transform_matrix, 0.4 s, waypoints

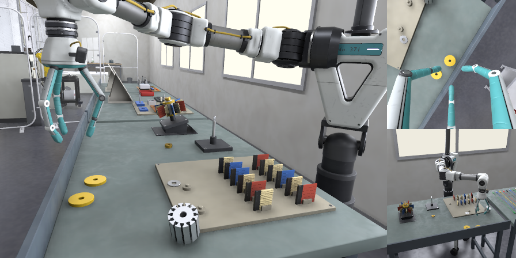R 657 -508 1011, 0 0 -100, 76 -65 0, 61, tips 0 -37 200, 32 19 200, -32 18 200. Base. Camera 988 27 1179, -82 -52 -25, -54 84 4
matrix: 0.647 0.762 -0.002 0.657 0.762 -0.647 -0.002 -0.508 -0.002 0.000 -1.000 1.011; gripper: 0.061; thumb: 0.000 -0.037 0.200; index: 0.032 0.019 0.200; middle: -0.032 0.018 0.200
base: 0.000 0.000 0.000

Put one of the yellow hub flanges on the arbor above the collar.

matrix: 0.647 0.763 -0.001 0.657 0.763 -0.647 -0.001 -0.506 -0.001 -0.001 -1.000 0.872; index: 0.032 0.018 0.200
